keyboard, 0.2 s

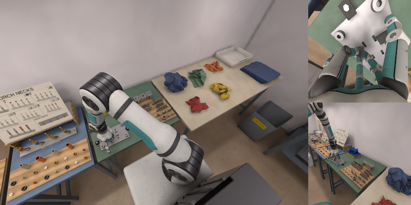R -327 893 356, 0 100 0, 87 0 49, 2, tips 0 -8 146, 89 -29 145, 6 8 146, -5 7 147, -89 -29 145. Base. Camera 1733, 0 79 62, 100 0 0

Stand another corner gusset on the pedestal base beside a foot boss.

> f7 z11
